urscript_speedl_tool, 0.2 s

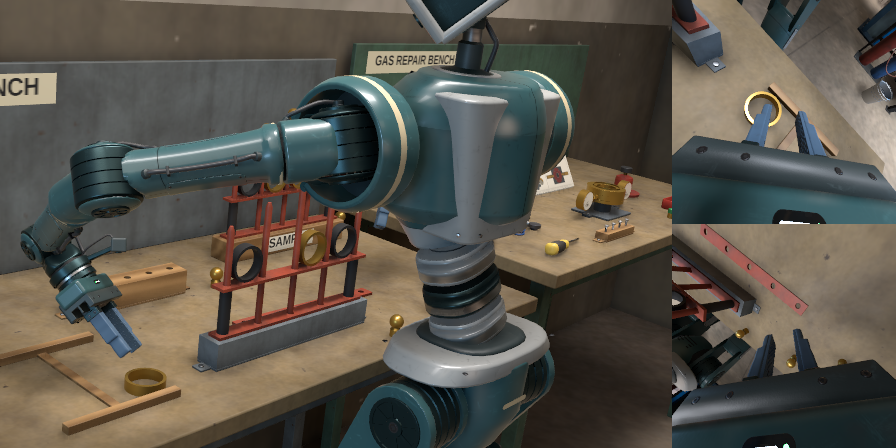R 160 546 1858, -13 90 -42, -4 42 91, 26. L -250 626 1302, 70 65 -29, -18 -23 -96, 34. Base. Camera 700, 3 29 96, 99 -12 0

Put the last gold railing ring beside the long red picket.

speedl(in_tool([-0.004, 0.006, -0.001, -0.03, 0.00, -0.01]), a=5) # right
rq_move(194) # right
speedl(in_tool([-0.053, -0.005, -0.004, -0.14, -0.23, 0.96]), a=5) # left
rq_move(176) # left
set_base([0.000, 0.000, 0.00])
